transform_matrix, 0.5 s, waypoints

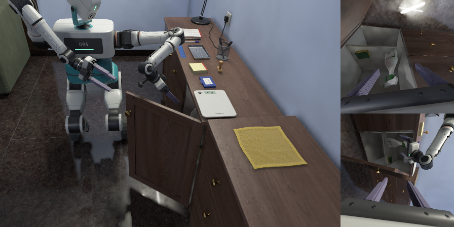R 396 148 393, 39 83 -40, 14 38 92, 70. L 338 486 269, -16 61 -78, -97 -25 0, 128. Camera 1595 228 1156, -76 16 -62, 15 99 7
right matrix: -0.911 0.137 0.389 0.396 0.411 0.379 0.829 0.148 -0.034 0.915 -0.401 0.393; gripper: 0.070
left matrix: 0.190 -0.969 -0.155 0.338 -0.752 -0.245 0.612 0.486 -0.631 0.001 -0.775 0.269; gripper: 0.128

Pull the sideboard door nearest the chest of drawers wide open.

right matrix: -0.921 0.110 0.375 0.401 0.389 0.325 0.862 0.149 -0.027 0.939 -0.342 0.305
left matrix: 0.190 -0.970 -0.154 0.338 -0.753 -0.245 0.611 0.485 -0.630 0.000 -0.776 0.194
